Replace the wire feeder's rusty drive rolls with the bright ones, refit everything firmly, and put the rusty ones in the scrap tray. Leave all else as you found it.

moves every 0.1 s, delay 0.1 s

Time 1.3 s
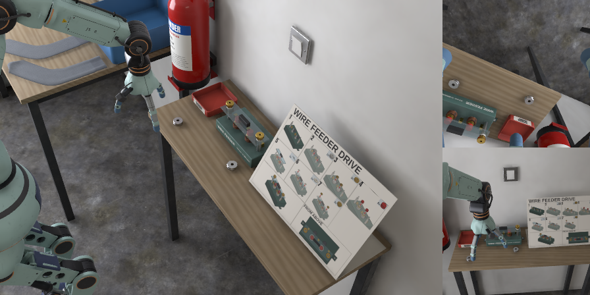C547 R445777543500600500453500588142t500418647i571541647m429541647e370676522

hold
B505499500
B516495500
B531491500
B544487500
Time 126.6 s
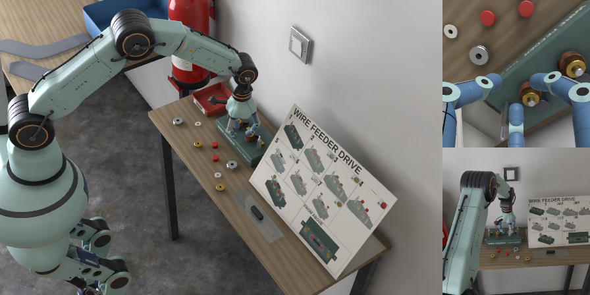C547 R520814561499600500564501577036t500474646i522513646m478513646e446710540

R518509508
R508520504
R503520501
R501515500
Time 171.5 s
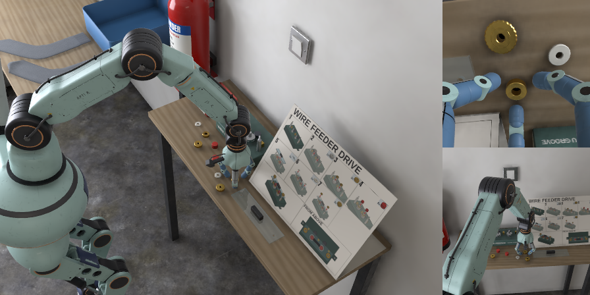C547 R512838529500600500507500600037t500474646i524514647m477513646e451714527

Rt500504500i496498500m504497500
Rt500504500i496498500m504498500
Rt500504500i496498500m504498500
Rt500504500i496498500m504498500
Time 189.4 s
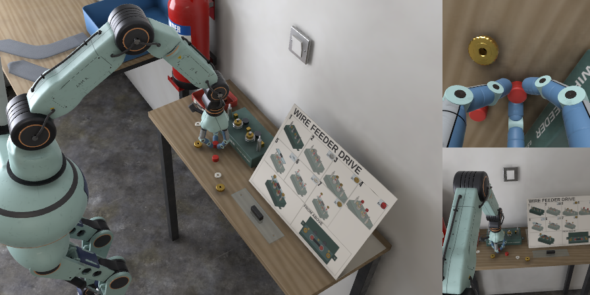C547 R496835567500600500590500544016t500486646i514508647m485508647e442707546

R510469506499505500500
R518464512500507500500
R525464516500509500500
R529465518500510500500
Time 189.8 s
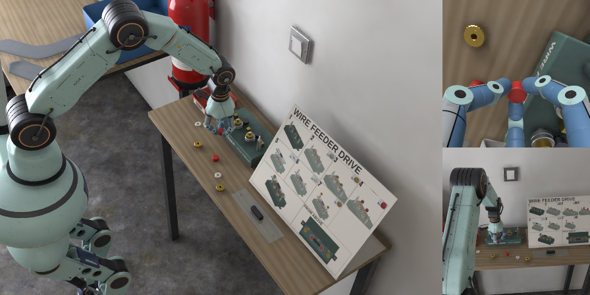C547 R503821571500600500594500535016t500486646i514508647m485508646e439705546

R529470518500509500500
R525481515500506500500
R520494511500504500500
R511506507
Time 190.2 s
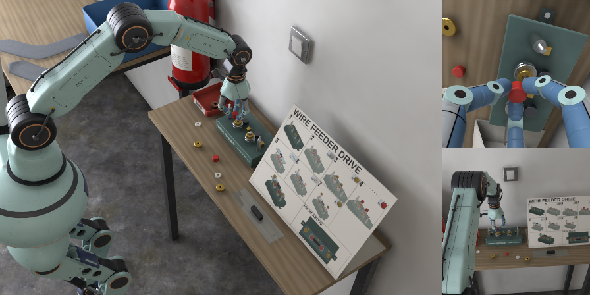C547 R514812578500600500597500525016t500486646i514508647m485508646e443710548

R504512503
R501509500
hold
R500500500
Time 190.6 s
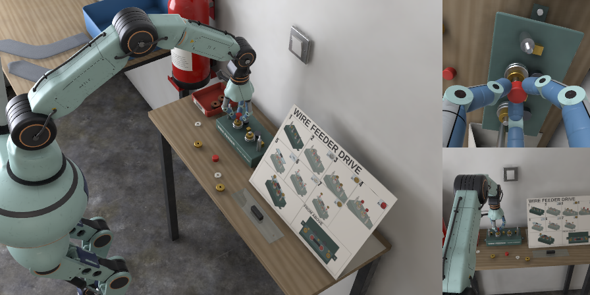C547 R515815578500600500597500525016t500486646i514508647m485508646e444712548

hold
R500500500500501500500
R499502500
R499503501
R499504501
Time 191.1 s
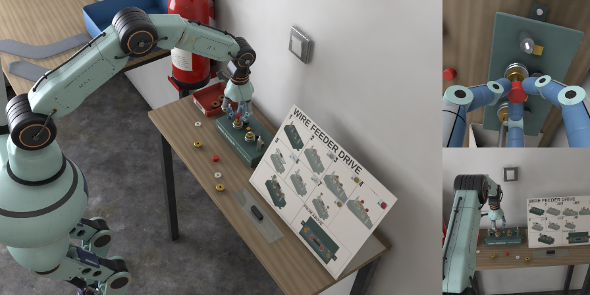C547 R515816579500600500597500524016t500486646i514508647m485508646e444713549

R499504500
R499505500
R500504500
R500503500
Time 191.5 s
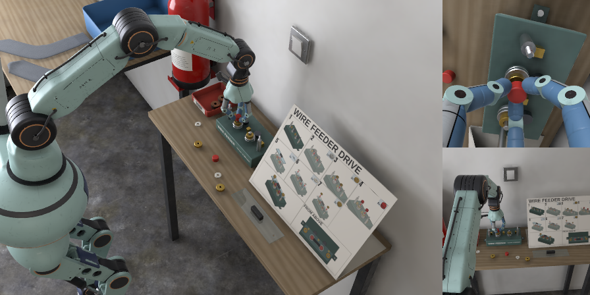C547 R515818579500600500597500524016t500486646i514508647m485508646e444713549

hold
hold
hold
R500503500t500521488i473485480m527486481
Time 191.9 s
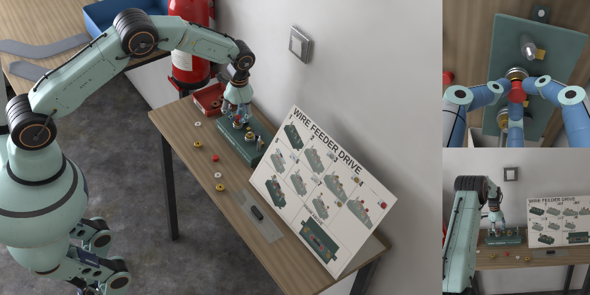C547 R515818579500600500597500524016t500486646i514508647m485508646e445713549

R500506500t500524485i470482476m531484477
R500507500i469482476m531484476
R500507500t500524485
R500508500
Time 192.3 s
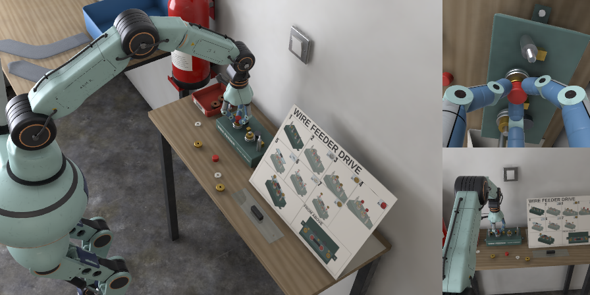C547 R515820579500600500597500524015t500487646i513508646m486509646e445714549

R500508500
hold
hold
R500504501
R500501501
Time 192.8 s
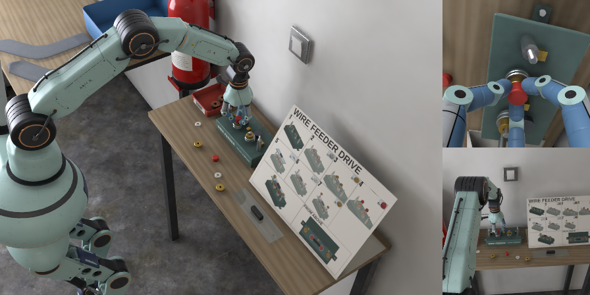C547 R515820579500600500597500524015t500487645i513508646m485509646e445714549

R500498501
R500497501
R500496501
hold
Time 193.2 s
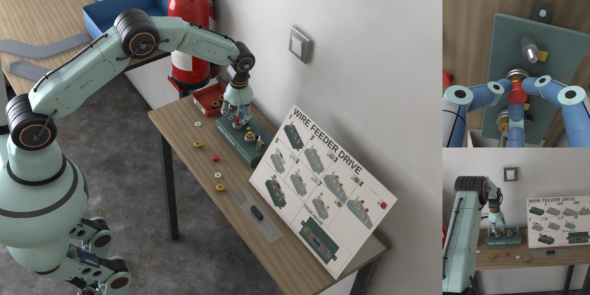C547 R515819579500600500597500524015t500487645i513508646m485509646e445714549

hold
Rt500518490i475486483m524486484
Rt500506497i491495496m509495496
Rt500499500i501500500m499500500
Rt500497500i503501500m498502500
R500498500t500496499i504502499m497502499
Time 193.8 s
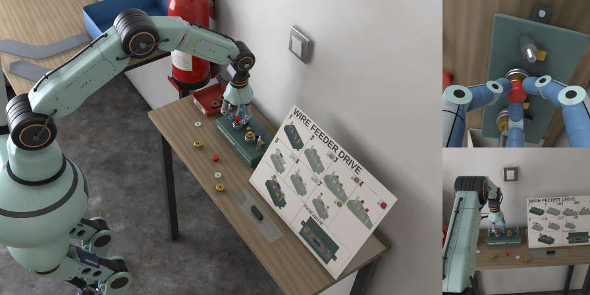C547 R515819579500600500597500524020t500484646i515509647m482510647e445714549

Rt500490500i509505499m493505499
Ri507504500
Rm497502501
R500499500
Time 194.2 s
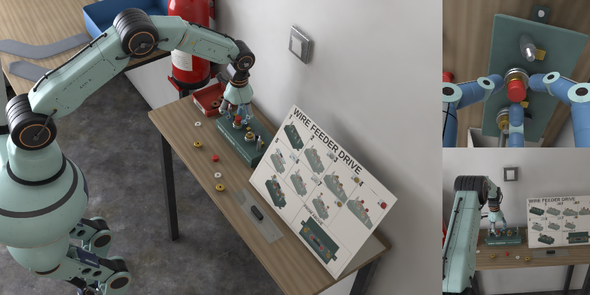C547 R515818579500600500597500524036t500475646i522513646m476514646e445714549

R500492500
R499484499500499500500
R495483493500496500500
R490487485500492500500
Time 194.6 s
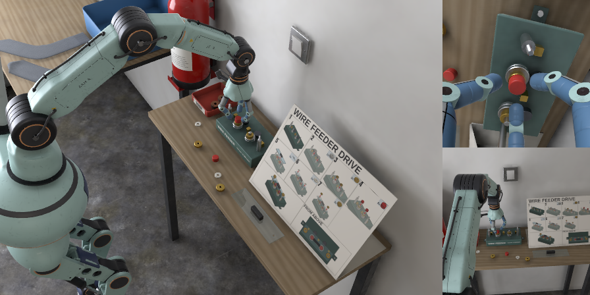C547 R514813578500600500596500527036t500474646i523513646m477513647e443710548

R483500474500486500500
R477512465500480500500
R475520462500475501500
R475525462500473501500
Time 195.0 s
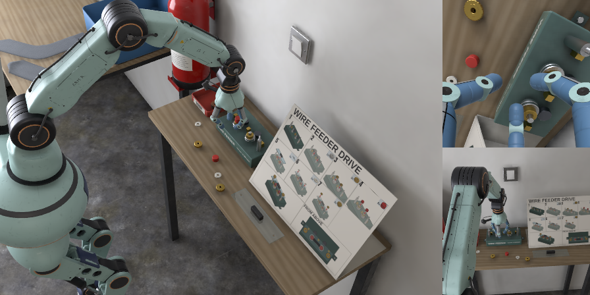C547 R505817564500600500585500553036t500474646i523513646m477513647e439702541

R477529466500475500500
R481532472499479500500
R489528483499487500500
R496521494500495500500
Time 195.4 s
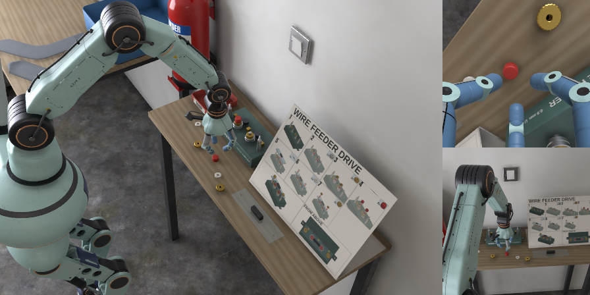C547 R497830552500600500565500576036t500474646i523513646m477513647e440702538

R499512498
hold
hold
hold
R499506500
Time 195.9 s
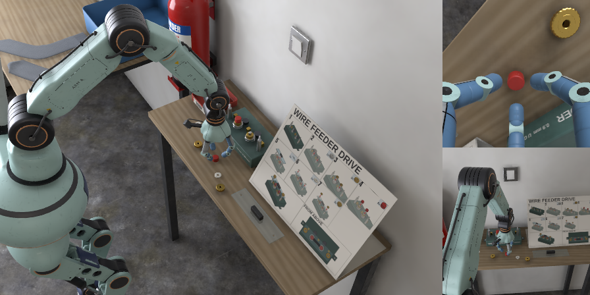C547 R497833552500600500565499576036t500474646i523513646m477513647e441704538

R499512500499499500500
R499513500
R500509500500500500500
R500505500
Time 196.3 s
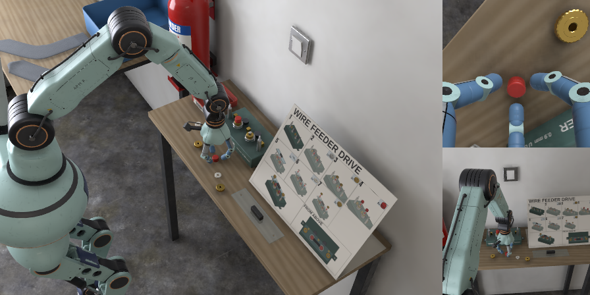C547 R496837552500600500564500577036t500474646i523513646m477513647e443706539

hold
hold
R500500500t500504500i496498500m505497499
hold
Rt500504500i496498500m505497500
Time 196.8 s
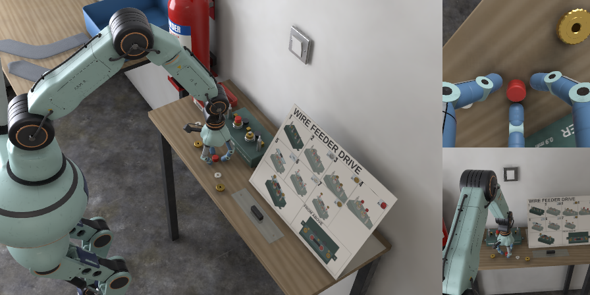C547 R496838552500600500564500576032t500476646i521512646m479512647e443707539

Rt500504500i496498500m504498500
Rt500504500i496498500m504498500
Rt500504500i496498500m504497500
Rt500504500i496498500m504497500
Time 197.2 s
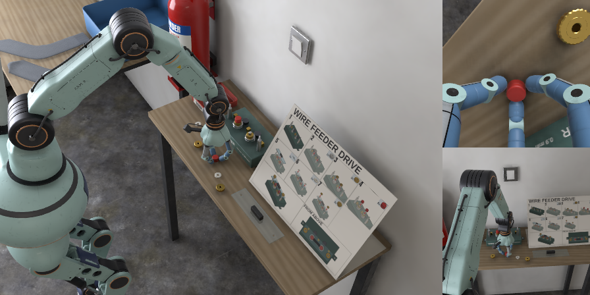C547 R496838552500600500564500576022t500481646i517510647m484509646e443707539

Rt500504500i496497500m504497500
Rt500503499i495497498m505497498
Rt500508496i488493493m512493493
Rt500513493i482490488m518490488
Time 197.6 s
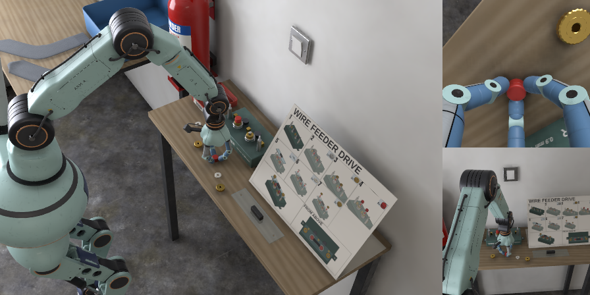C547 R496838552500600500564500577018t500483647i515508647m486508647e443707539

Rt500514492i482490488m518490488
R500499500i483490489
R500494500t500513493
R502487501
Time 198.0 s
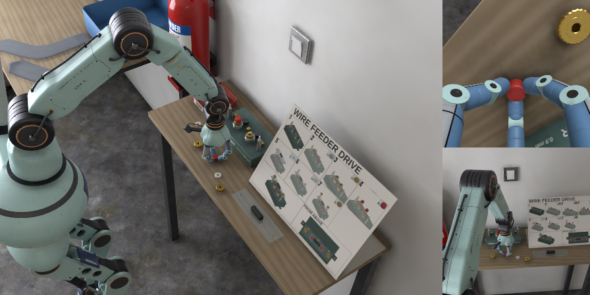C547 R496837552500600500564500577016t500483646i514508646m487507646e443706539

R509476504
R518467507
R528464511
R535466515
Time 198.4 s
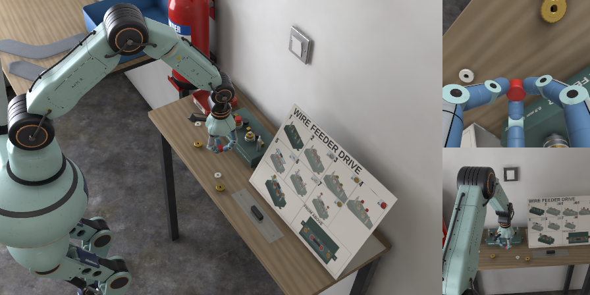C547 R504824554500600500564500577016t500483646i514508646m487507646e441703538

R539468517
R539472516
R536481515
R528492512
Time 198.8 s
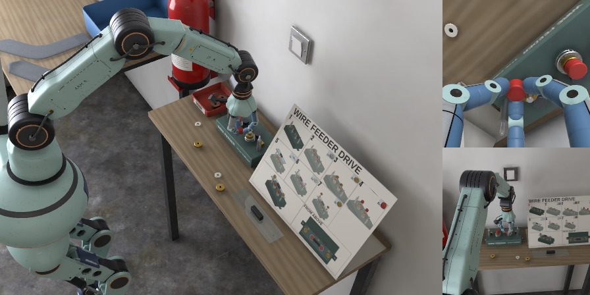C547 R520812561500600500564500577016t500483646i514508646m487507646e445710540

R516505507
R507513503
R502511501m517492490
hold
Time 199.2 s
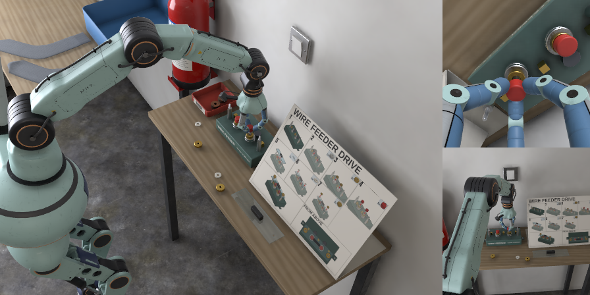C547 R525815563500600500564500577016t500483646i514508646m487507646e449716541

hold
hold
R500502500
R501504500
R501504500
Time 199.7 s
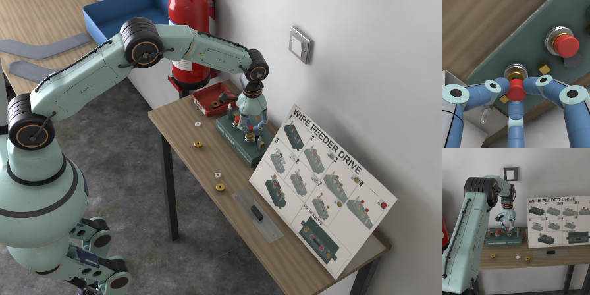C547 R525816563500600500564500577016t500483646i514508646m487507646e449716541

R500504500
R500504500
R500504500
hold
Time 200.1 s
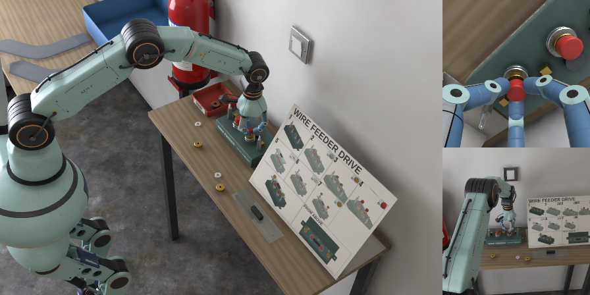C547 R525817563500600500564500577016t500483645i514508646m487507646e449717542

hold
hold
R500503500t500516492i479488487m521490487
R500506500t500522487i472483479m528485479
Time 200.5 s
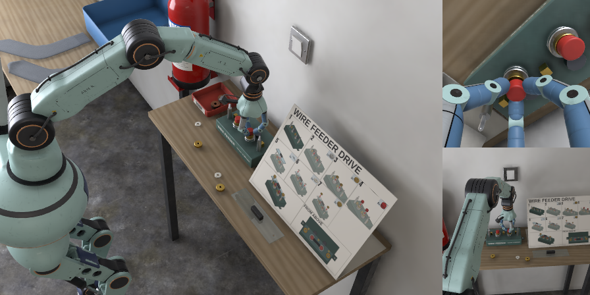C547 R525818563500600500564500577016t500484645i514508646m487507646e450717542

R500507500t500523486i471483477m529484477
R500507500t500523486
R499508500m529485478
R499509500
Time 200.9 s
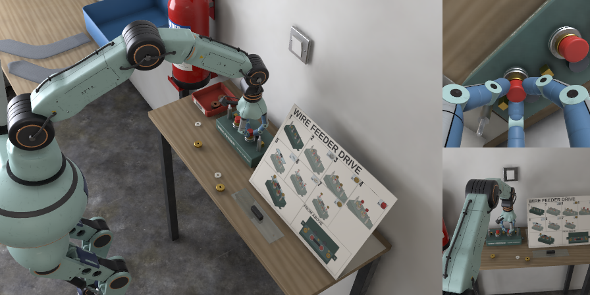C547 R525820563501600500564500577015t500484645i514508645m487507645e450718542

hold
hold
R500504500
R500500500
R500498501
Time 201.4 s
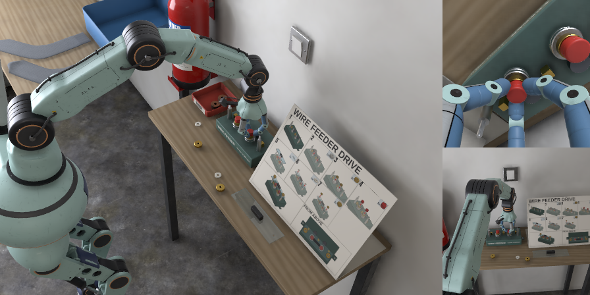C547 R525820563500600500564500577015t500484645i514508645m487507645e450718542

R499497501
R499496501
hold
hold
Rt500512495i484490491m516491491
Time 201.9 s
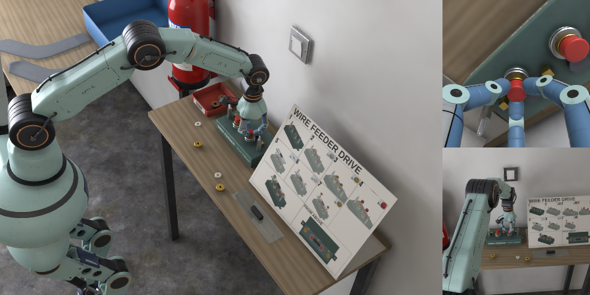C547 R525819563500600500564500577015t500484645i514508645m487508646e450717542

Rt500500499i499500500m501500500
Rt500498500i502501500m498501500
R500497500t500496499i503502499m497502499
R500498500t500494500i506503499m493504499
Rt500492501i506503501m492505500
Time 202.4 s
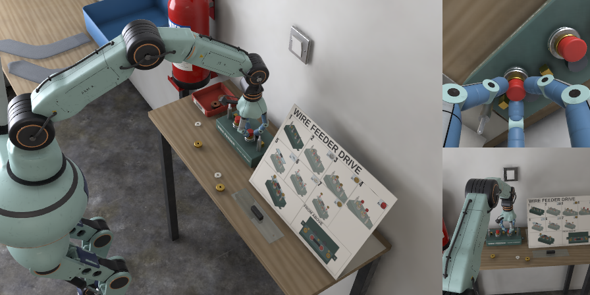C547 R525818563500600500564500577022t500480645i516510645m484509646e450717542

Rt500495501i505503501m494503501
Rt500498501
R500495500
R500487500
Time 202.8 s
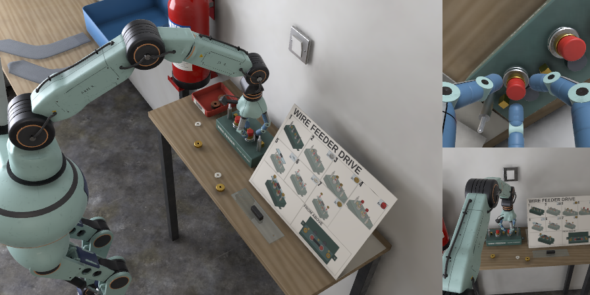C547 R525818563500600500564500577035t500474646i522513646m477513646e449717541

R499479496500501500500
R498475489500502500500
R497478477500503500500t500499500
R495489462500504500500
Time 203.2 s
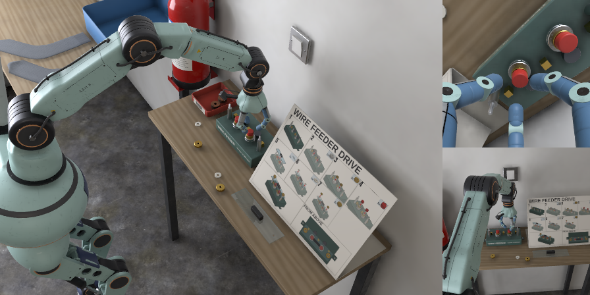C547 R524809560501600500566500575036t500475646i522513646m477513646e446710538

R494500452500505501500
R493508449500507501500
R495513447500508500500
R497514447499508500500
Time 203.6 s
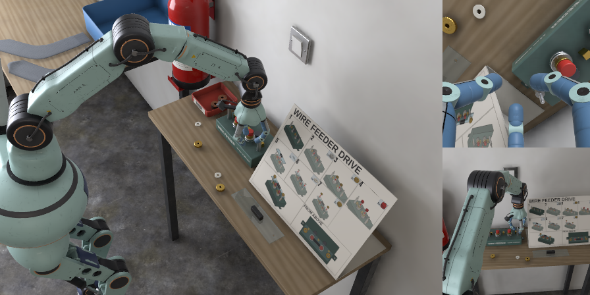C547 R522810539500600500572500569036t500474646i522513646m477513646e445706529

R500514448499507500500
R505515449500507500500
R509516448500508500500
R513517450499507500500
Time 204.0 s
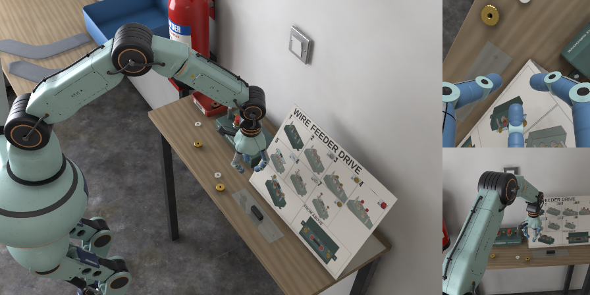C547 R523816517500600501580500561036t500474646i522513646m477513646e449709518

R514520455499506500500
R513525460500505500500
R509526471500504500500
R505524485
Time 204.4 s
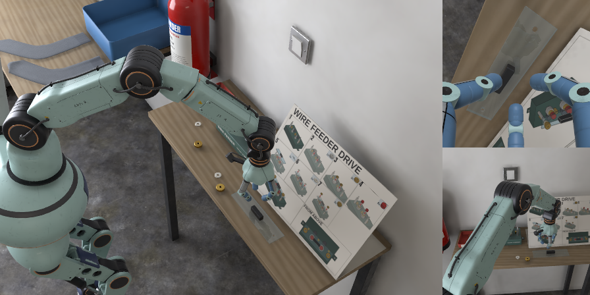C547 R528826498499600501585500553036t500474646i522513646m477513646e455720509

R501515497
R500507500
R500501500
hold
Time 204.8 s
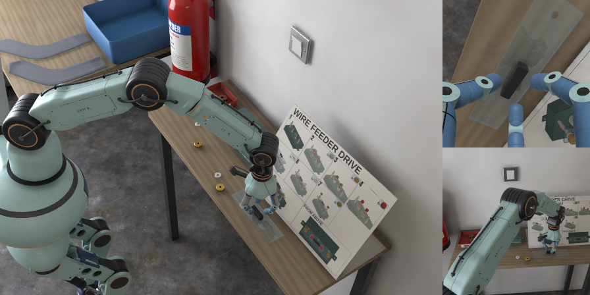C547 R529831496500600500585500553036t500474646i522513646m477513646e456723509

hold
R500506501
R500511501
R500512500
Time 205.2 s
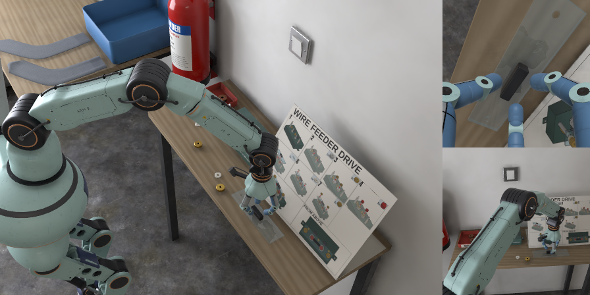C547 R529834496500600500585500553036t500474646i522513646m477513646e457724509

R500509500
R500506500
hold
hold
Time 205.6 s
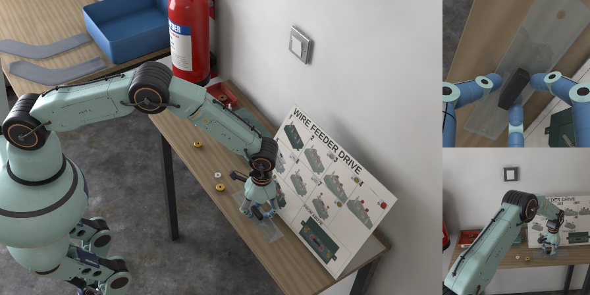C547 R529836496500600500585500553036t500474646i522513646m477513646e457726509

hold
Rt500510500i492495500m504498500
hold
Rt500505500i496498500m504498500
Rt500503500i497498500m504498500
